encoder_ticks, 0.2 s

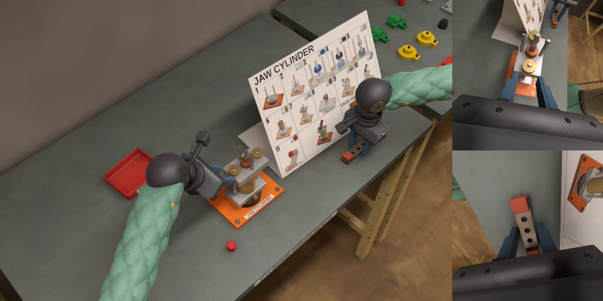R joints -24 105 28 129 -77 84 -35, 549 -435 876, 0 0 -100, 99 -17 0, 35. L joints 99 37 -83 103 -55 63 -35, 720 -49 1030, -12 -70 -71, -99 17 0, 34. Torso joints 454. Base. Camera 257 503 2060, 39 -47 -79, -79 -61 -2
1774,3244,2368,3517,1168,3000,1650,35,3179,2467,1109,3224,1420,2761,1645,34,454,0,0,2048

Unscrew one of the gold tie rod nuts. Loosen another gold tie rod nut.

1788,3245,2372,3515,1181,3013,1648,35,3179,2468,1109,3224,1420,2761,1645,34,454,0,0,2048
